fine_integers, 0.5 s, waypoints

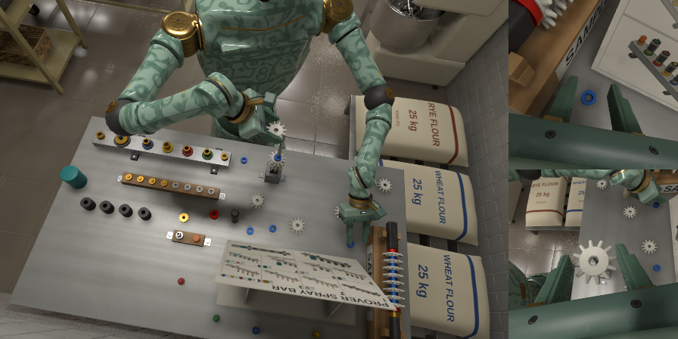R 465 -65 339, 11 69 -72, 99 -17 -1, 55. L 753 151 64, 70 -9 -71, -14 -99 0, 38. Base. Camera 850 -275 1029, -38 17 -91, 27 96 6
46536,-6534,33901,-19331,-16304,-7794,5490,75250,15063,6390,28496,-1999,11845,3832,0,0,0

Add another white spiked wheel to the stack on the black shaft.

46243,-3582,31807,-19262,-16323,-7827,4506,75229,15029,6435,28493,-2007,11855,3832,0,0,0
